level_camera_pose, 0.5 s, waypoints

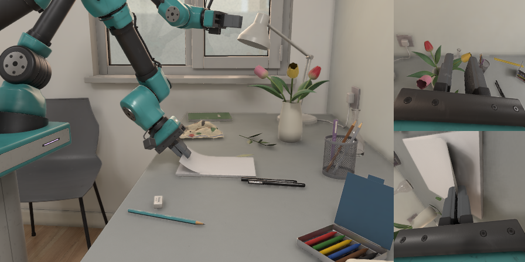R -35 316 978, 67 74 -8, -73 68 8, 2. L 135 -55 1262, 93 11 -36, -36 -2 -93, 22. Camera 353, 0 25 97, 100 1 0
R491579494567574492427568508002 L534486566593511464464498407022

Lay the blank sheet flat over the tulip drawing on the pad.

R491579494567574492427568508025 L534486566592510463463498407022
